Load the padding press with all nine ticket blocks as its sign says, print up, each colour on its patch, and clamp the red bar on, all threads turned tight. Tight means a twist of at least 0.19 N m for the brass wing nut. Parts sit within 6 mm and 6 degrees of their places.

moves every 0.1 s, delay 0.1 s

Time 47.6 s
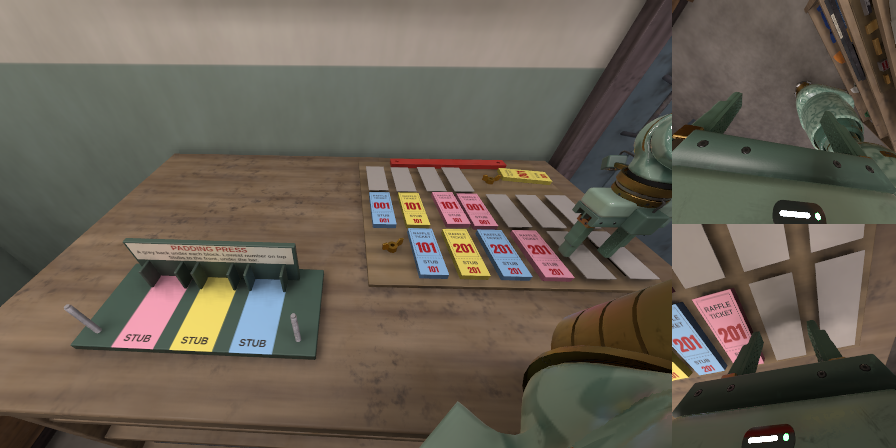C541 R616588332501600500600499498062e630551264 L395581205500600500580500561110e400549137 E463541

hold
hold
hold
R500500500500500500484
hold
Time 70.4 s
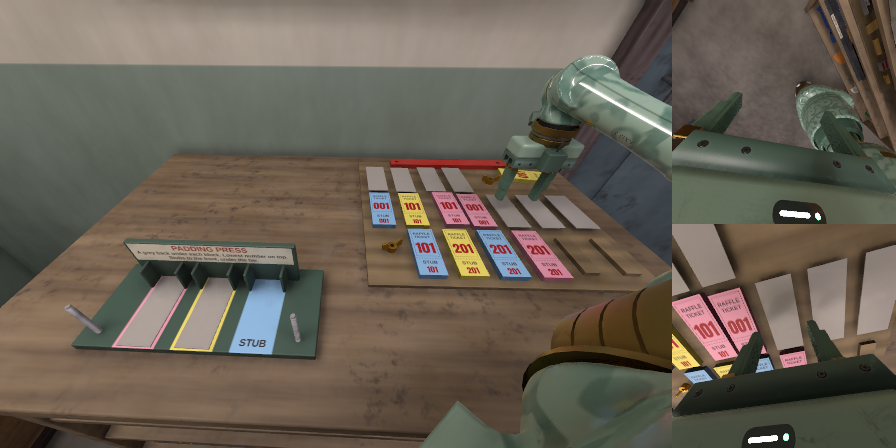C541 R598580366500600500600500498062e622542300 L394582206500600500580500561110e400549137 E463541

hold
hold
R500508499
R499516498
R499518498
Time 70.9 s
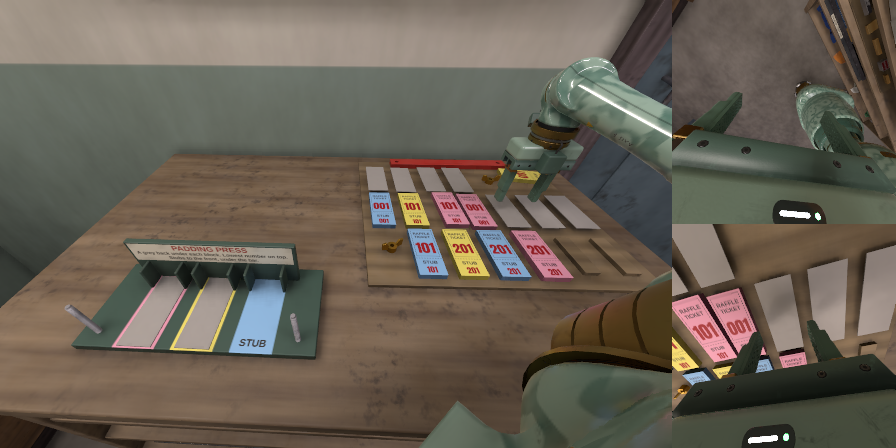C541 R598582366500600500600500498062e622542299 L394582206500600500580500561110e400549137 E463541

R500515498
R500511499
R500507500e501505500
R500504500
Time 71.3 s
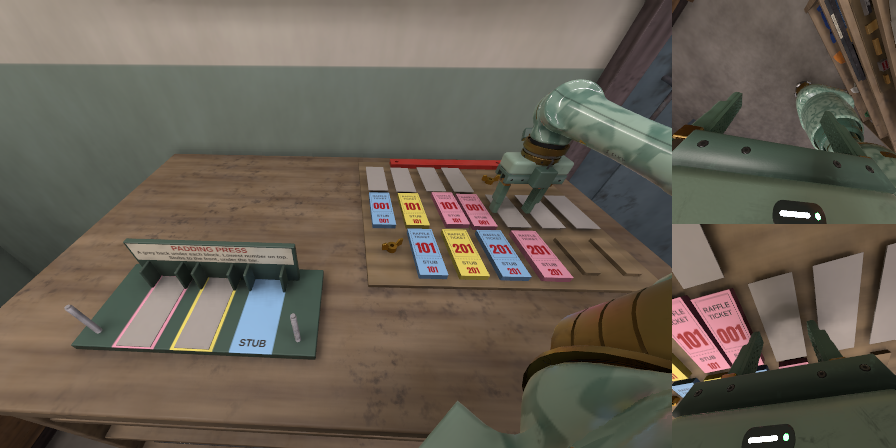C541 R598588366500600500600500498062e623543298 L394582206500600500580500561110e400549137 E463541

hold
hold
R501499499500500499484
hold
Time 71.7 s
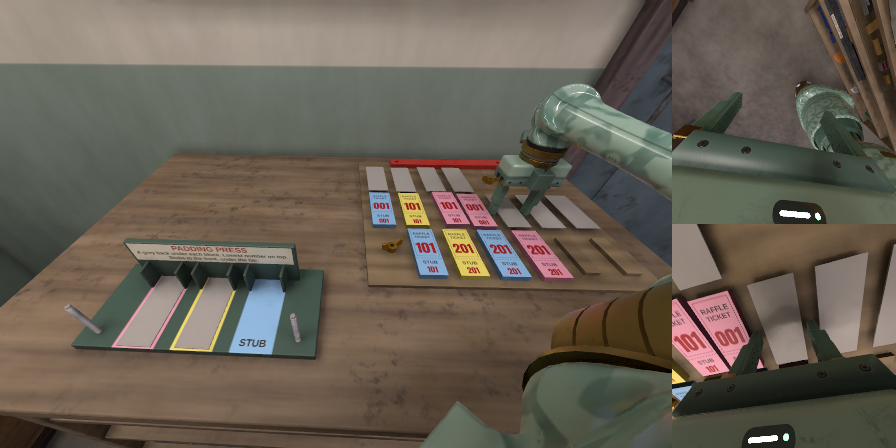C541 R598589366500600500600500498062e623544298 L394582206500600500580500561110e400549137 E463541

hold
hold
R500497500
R500486500500500501495
R498473500
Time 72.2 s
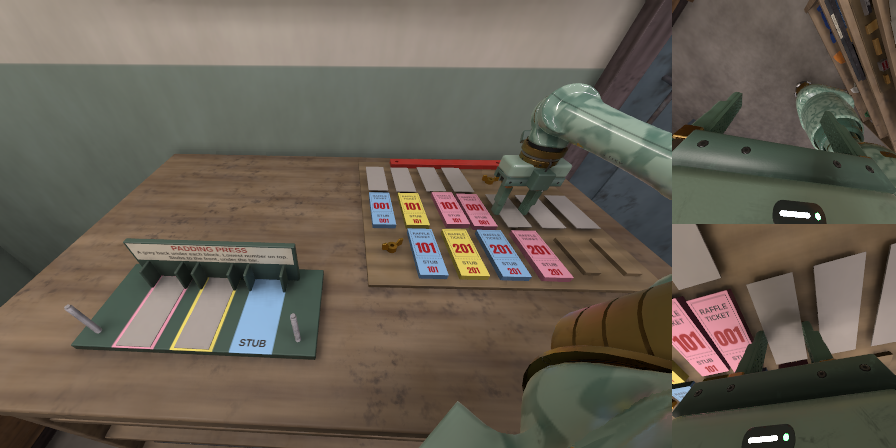C541 R598588366501600500600499498049e623543298 L394582205500600500580500561110e400549137 E463541

R494461498
R487454496
R475458493
R463466491
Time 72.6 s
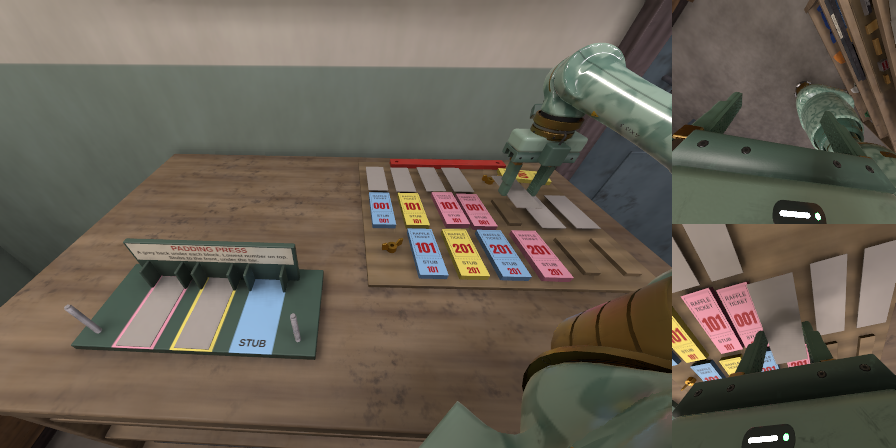C541 R594570364500600500600500498049e621538302 L394582206500600500580501561110e400549137 E463541

R455479488e492488512
R450490486e491490513
R448497485
R447500485
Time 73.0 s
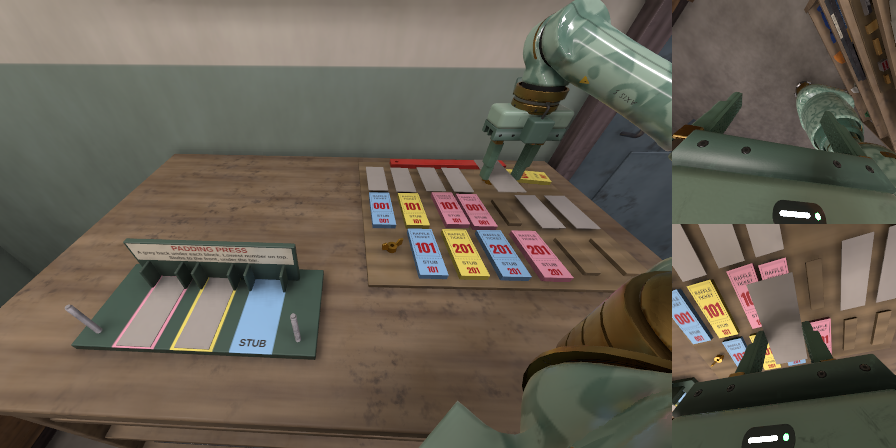C541 R575563359501600500600499498049e617534308 L394582206500600500580501561110e400549137 E463541

R448500484
R448500482
R449500481
R449500480
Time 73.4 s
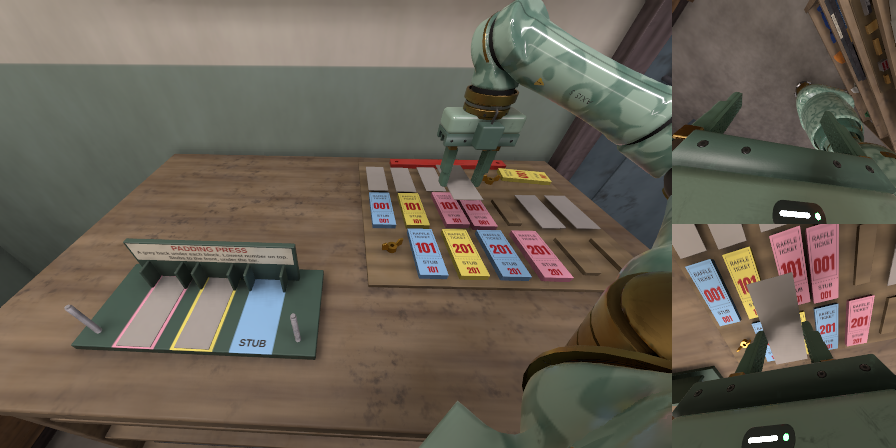C541 R552563351501600500600499498049e608536318 L394582206500600500580501561110e400549137 E463541

R450500479e472499526
R450500478500501501500e470494524
R451499477e468488522
R452499475e466483520
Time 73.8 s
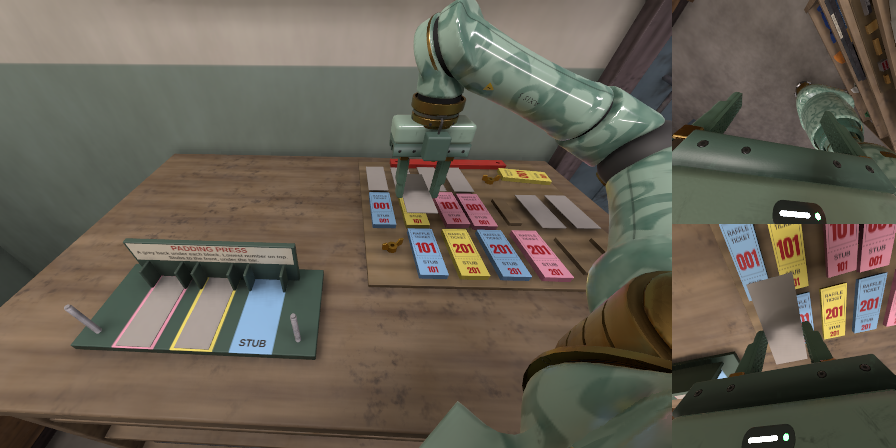C541 R531563342501600500600499497049e595533329 L395582205500600499580501561110e400549137 E463541

R453499474e465482518
R454500473e464479515
R455500471e459479513
R456499469
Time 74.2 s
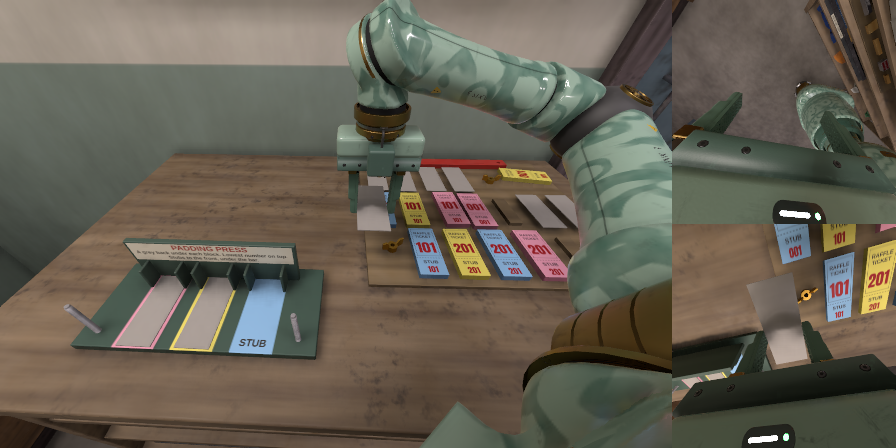C541 R511563330501600500600499497049e578525336 L395582205500600499580501561110e400549137 E463541

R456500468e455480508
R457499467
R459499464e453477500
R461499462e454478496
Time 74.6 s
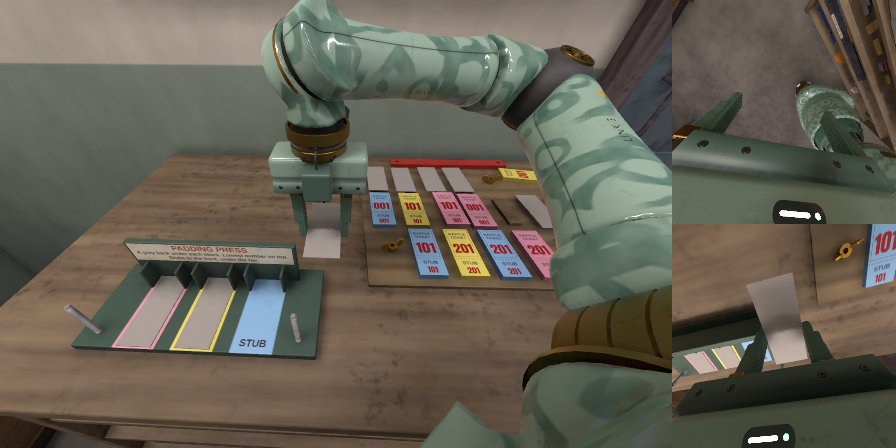C541 R492563315501600500600499497049e557516338 L394582205500600499580501561110e400549137 E463541

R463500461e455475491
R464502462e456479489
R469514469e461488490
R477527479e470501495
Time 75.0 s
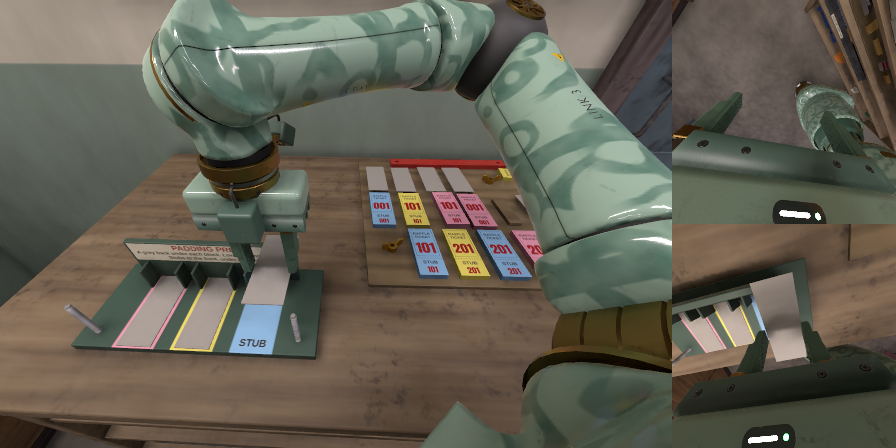C541 R477564299501600500600499497044e538507333 L395582205500600499580501561110e400549137 E463541

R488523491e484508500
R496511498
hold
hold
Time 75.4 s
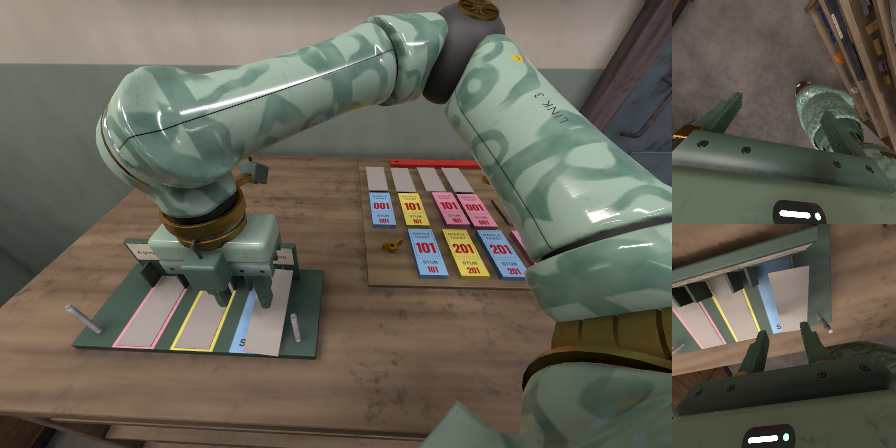C541 R472572295501600500600499497044e533509333 L394582206500600499580501561110e400549137 E463541

R502501501505501500518
R504503503510502500500e496484492
R506504504514502499500e491475485
R507505505516502499500e489471481
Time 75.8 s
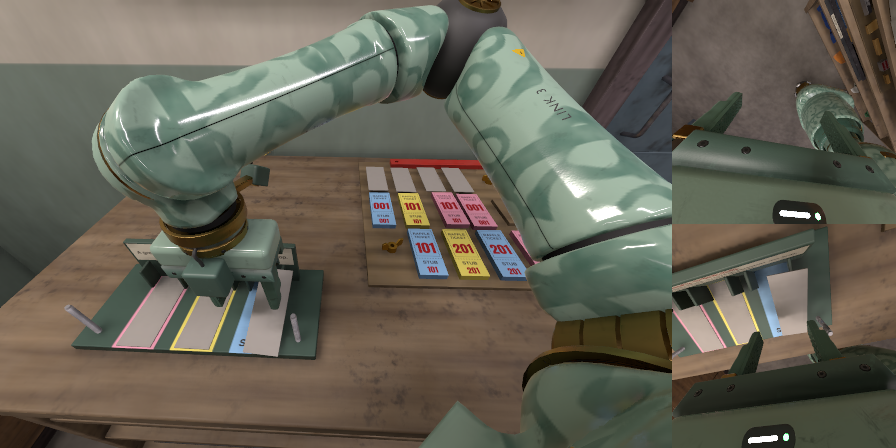C541 R473573296501600510600499495062e532503329 L394582206500600500580500561110e400549137 E463541

R507506505518503499500e486469477
R507505504517503500500e483469472
R506503503514502500500e485472472
R505501503510501499500e489477475
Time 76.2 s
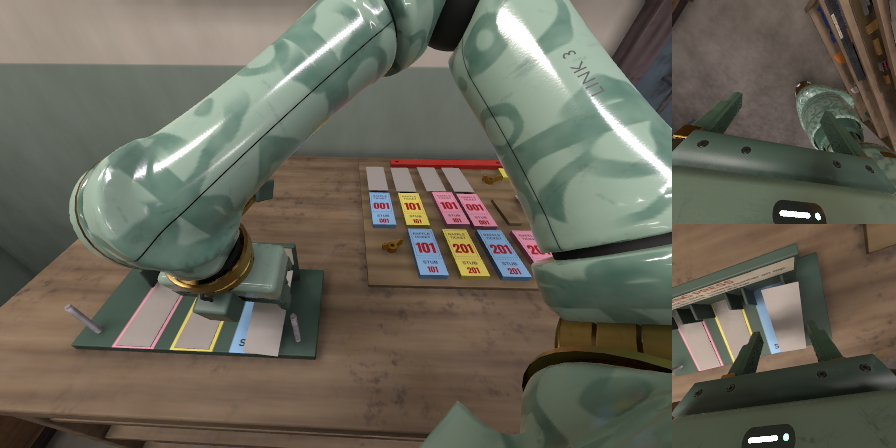C541 R476576298503594534600500491062e525491318 L394582206500600499580500561110e400549137 E463541

R503501502505501499500e494487485
hold
hold
hold
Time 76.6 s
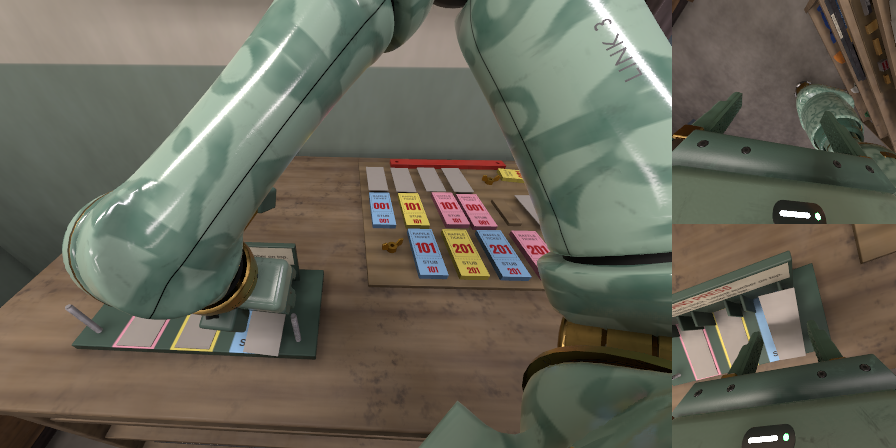C541 R477576299504591540599500490062e524487314 L394582206500600500580500561110e400549137 E463541

hold
hold
R501505502
R501511505
R501513506
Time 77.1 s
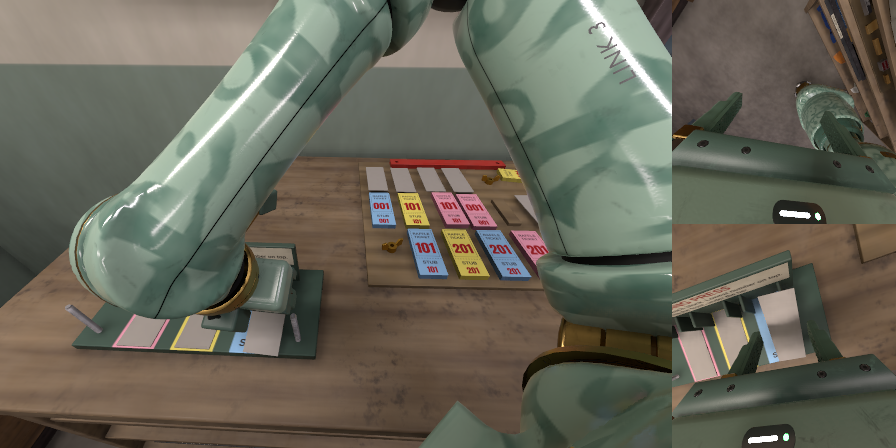C541 R477578300504591540599500490062e523489316 L394582206500600500580500561110e400549137 E463541

R501511505
R501508503500500499500e497501500
R501505502
R500502501500500500500
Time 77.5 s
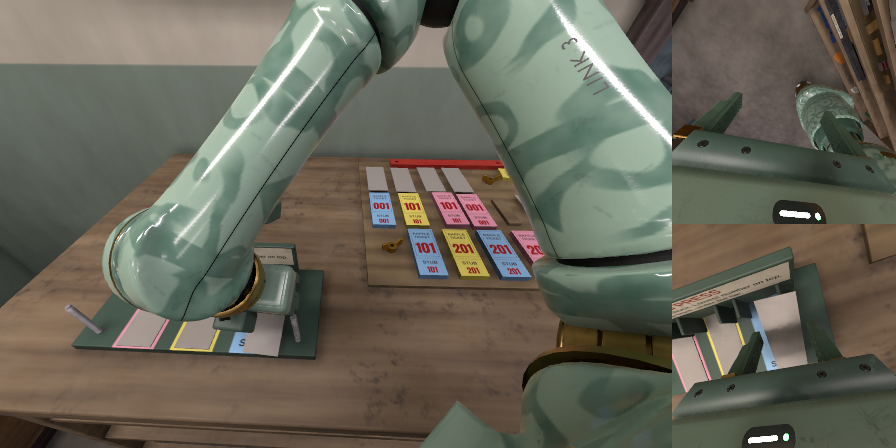C541 R477582302505591541599499490062e522490316 L394582206500600500580500561110e400549137 E463541

hold
hold
R500500499500500500484
hold
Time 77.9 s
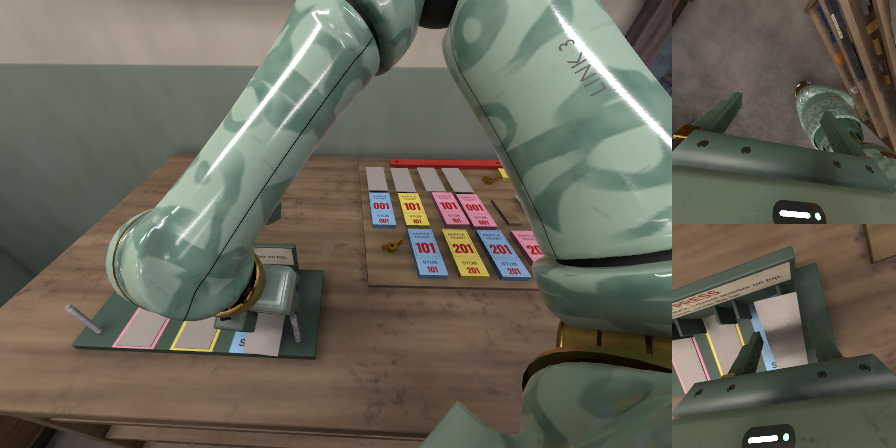C541 R477583302505591540599499490054e521490316 L394582206500600500580500561110e400549137 E463541

hold
hold
R501498499
R500491496500500500495
R499485494499500500500
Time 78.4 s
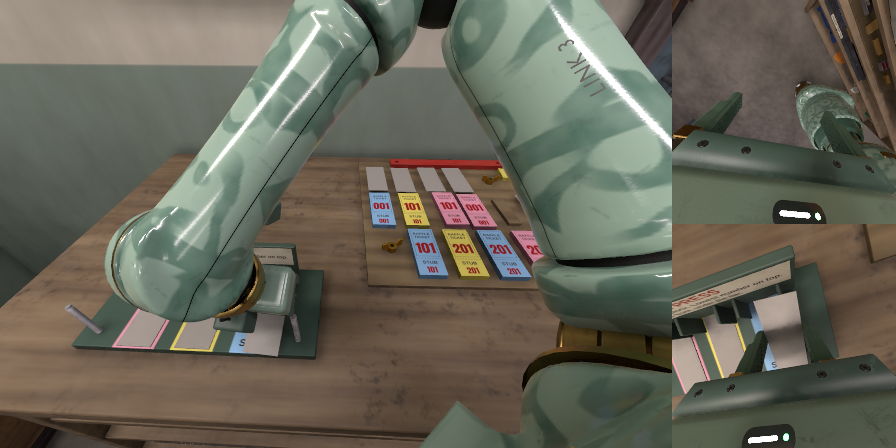C541 R477582302505591540599499490049e522489315 L394582206500600500580500561110e400549137 E463541

R498486495496500501500
R497491498492499501500
R495496501487497501500
R493497502483497502500
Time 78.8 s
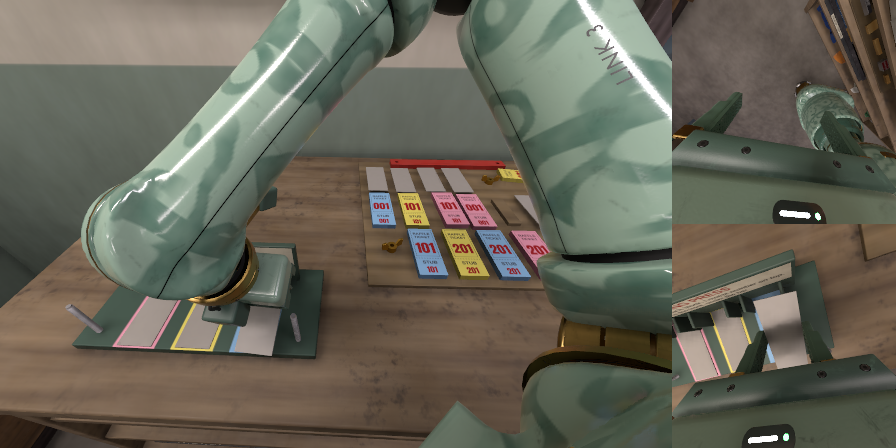C541 R476577300503595532600499491049e528490320 L394582206500600500580500561110e400550137 E463541

R494498501482497502500
R494498501483497502500
R495498502487498501500
R497498502490498501500
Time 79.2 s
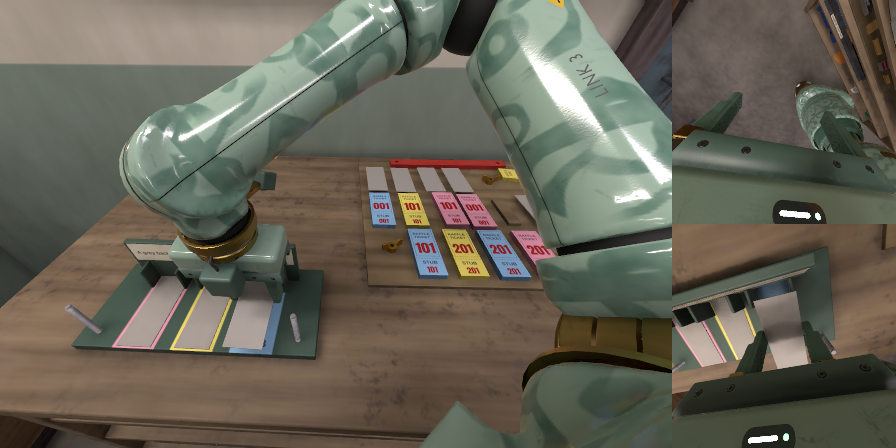C541 R473576301500600507600500496049e535499328 L394582206500600500580500561110e400550137 E463541

hold
hold
R500500499
hold
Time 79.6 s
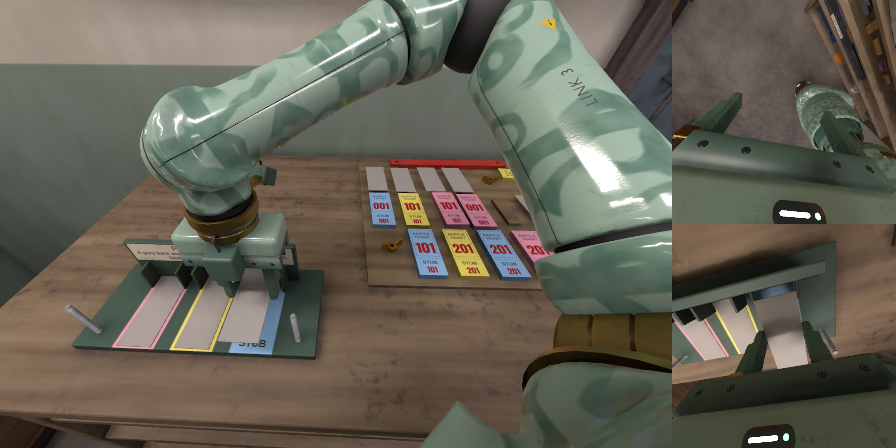C541 R472576301499600500600501497049e536501330 L394582206500600500580500561110e400549137 E463541

hold
hold
hold
R501499499
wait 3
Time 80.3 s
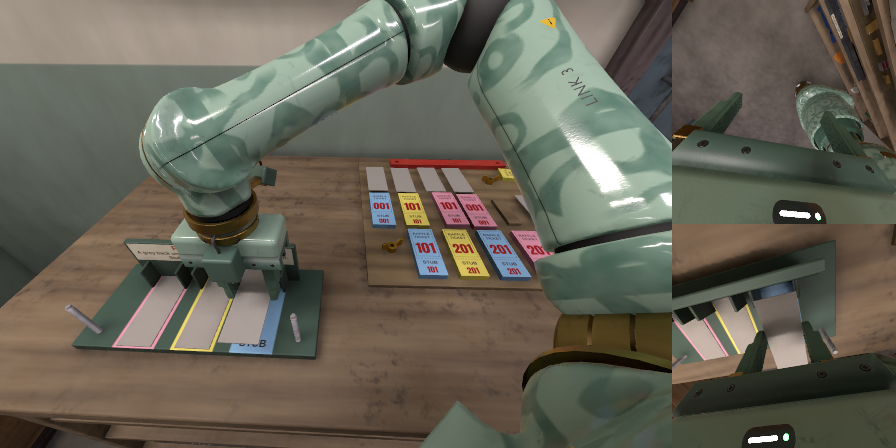C541 R473576301500600500600500497049e536501329 L394582206500600500580500561110e400549137 E463541

R500503504499501500500
R500507509
R500515508
R500522503
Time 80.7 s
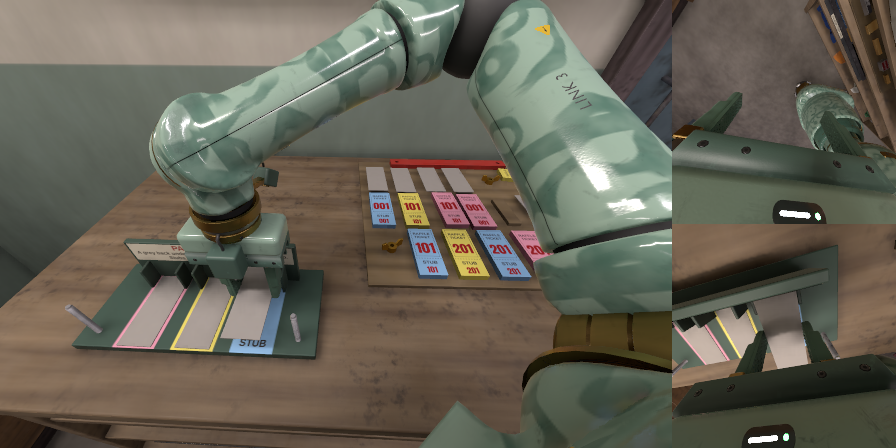C541 R472579303500600499600500496049e536503331 L394582206500600500580500561110e400549137 E463541

R500523501
R501520501
R501514500500500500500
R501509500500500500513
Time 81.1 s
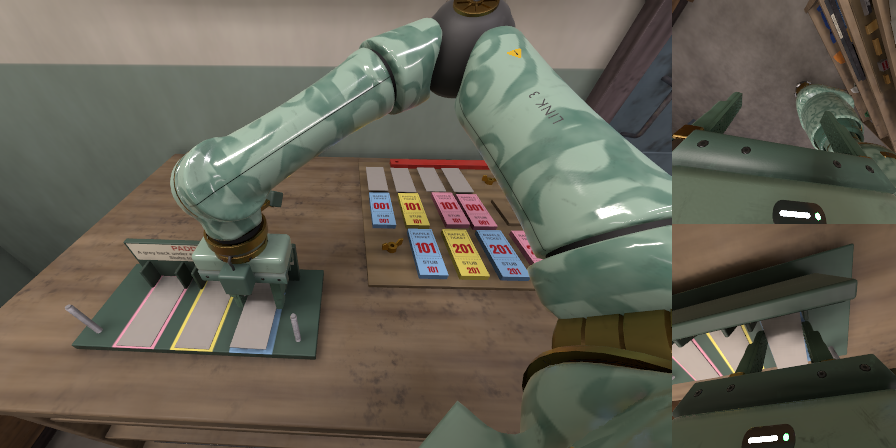C541 R472588304500600499600500496049e534508333 L394582206500600500580500561110e400549137 E463541

hold
hold
hold
R500497500
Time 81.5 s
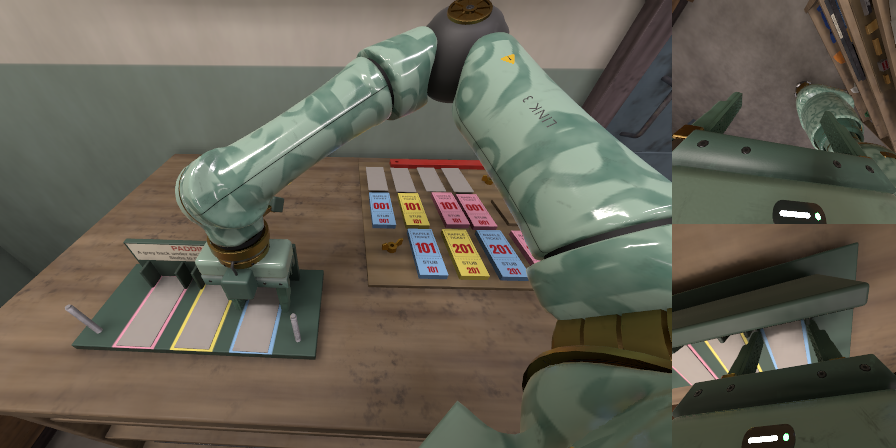C541 R472589304500600499600500496062e534509333 L394582206500600500580500561110e400549137 E463541

R500486500
R500473500
R503460501
R508453505e518480493
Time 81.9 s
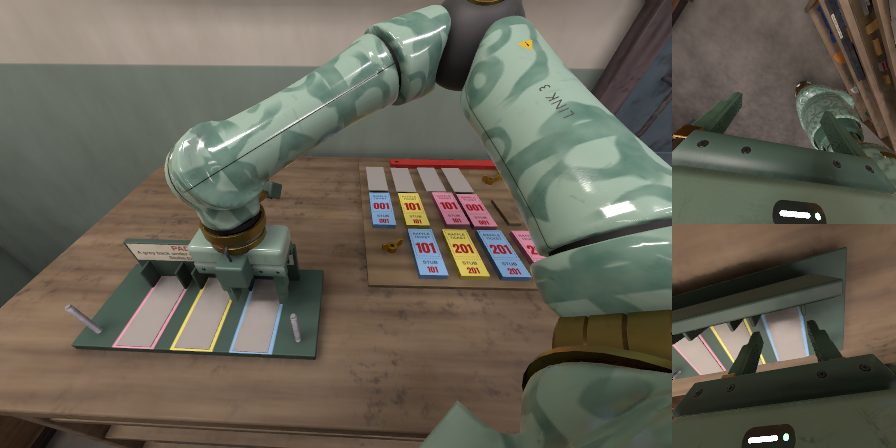C541 R473578304500600499600500496062e538503331 L394582206500600500580500561110e400549137 E463541

R519458514
R530469522
R538483528500500499500
R542494530
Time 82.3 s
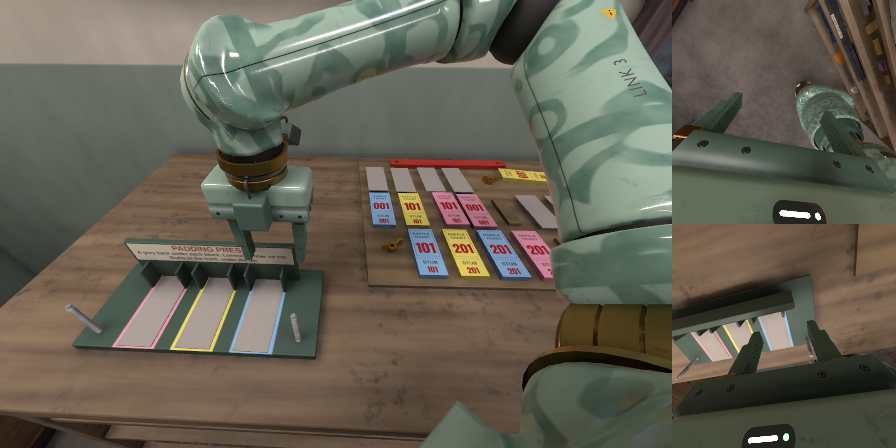C541 R484565313499600500600501496062e554499331 L394582206500600500580500561110e400550137 E463541

R544499530
R546501529
R547501528
R548501526
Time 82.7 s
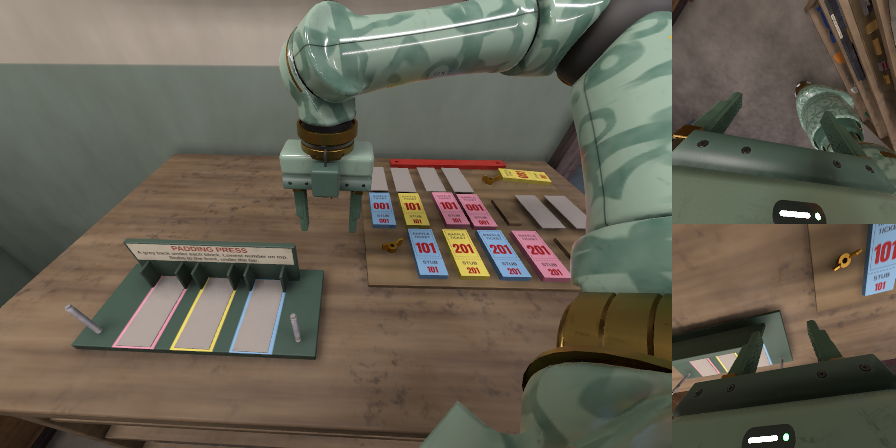C541 R503564326499600499600501497062e576507331 L394582206500600500580500561110e400550137 E463541

R549500524
R550501522500499499500e543531489
R551501519e542534486
R552501517e538534483
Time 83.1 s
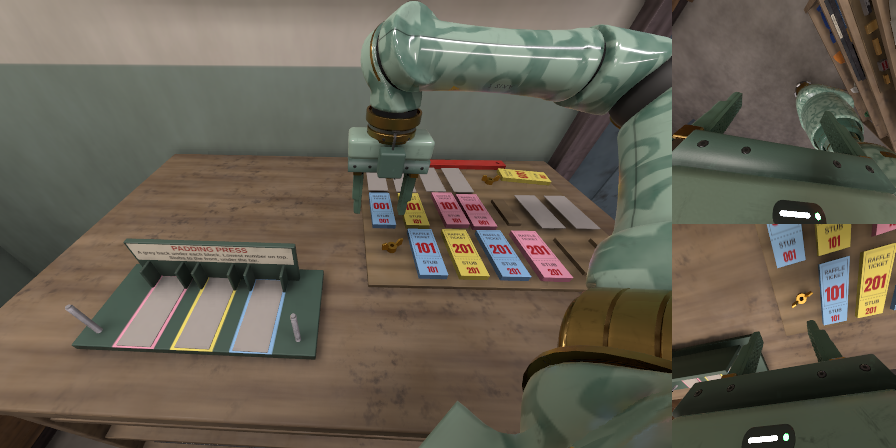C541 R524564336499600499600501498062e596519325 L394582206500600500580500561110e400550137 E463541

R553501514e535536481
R554501511
R554501507
R551501503
